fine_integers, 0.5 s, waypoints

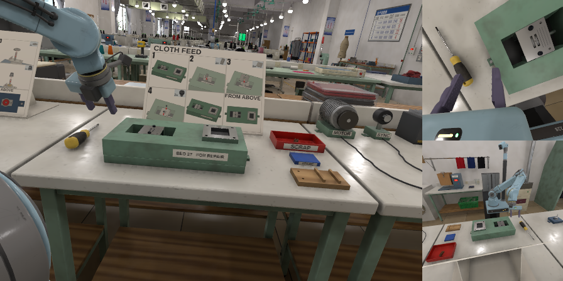R 571 79 116, 47 -12 -87, -25 -97 -1, 54. Base. Camera -56 -173 298, 93 -1 -36, 3 -100 8
57062,7910,11625,29640,-3800,7695,5446,0,0,0

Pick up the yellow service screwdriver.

57746,14724,9452,28698,-374,12705,5446,-2,1,0
